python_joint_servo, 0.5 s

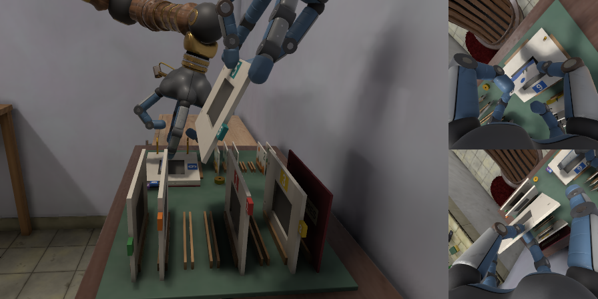R joints 30 96 -97 76 115 -102 46, 695 -171 1182, -42 0 -91, 91 0 -42, 0, tips 0 -10 178, 116 0 177, 0 9 179, -116 0 177. L joints 37 71 -97 98 85 -91 -27, 591 106 965, -28 -3 -96, -1 100 -3, 85, tips 0 52 179, 34 0 132, 0 -53 180, -35 0 132. Torso joints 454. Base. Camera 613 -627 1217, 13 93 -34, 99 -12 5
right.servo_j([0.529, 1.684, -1.700, 1.323, 2.015, -1.783, 0.794])
right.gripper.move(0.000)
right.move_thumb(0.000, -0.010, 0.178)
right.move_index(0.116, 0.000, 0.177)
right.move_middle(0.000, 0.009, 0.179)
right.move_ring(-0.116, 0.000, 0.177)
left.servo_j([0.650, 1.244, -1.697, 1.716, 1.488, -1.596, -0.472])
left.gripper.move(0.085)
left.move_thumb(0.000, 0.052, 0.179)
left.move_index(0.034, 0.000, 0.132)
left.move_middle(0.000, -0.053, 0.180)
left.move_ring(-0.035, 0.000, 0.132)
torso.move(0.454)
base.move(0.000, 0.000, 0.000)

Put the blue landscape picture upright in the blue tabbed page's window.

right.servo_j([0.528, 1.684, -1.700, 1.323, 2.015, -1.784, 0.794])
right.move_thumb(0.000, 0.011, 0.164)
right.move_middle(0.001, -0.022, 0.156)
left.servo_j([0.674, 1.221, -1.701, 1.709, 1.480, -1.575, -0.501])
left.gripper.move(0.070)
left.move_thumb(0.000, 0.050, 0.178)
left.move_middle(0.000, -0.050, 0.180)
